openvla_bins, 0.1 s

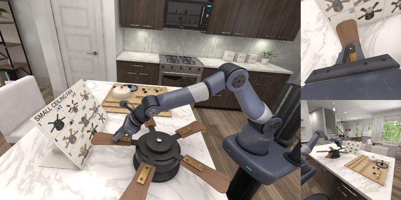R -151 161 675, -69 62 38, 7 -47 88, 27. Base. Camera 614, 7 -88 -47

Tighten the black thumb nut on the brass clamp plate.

127 128 127 126 158 143 41 128 128 128
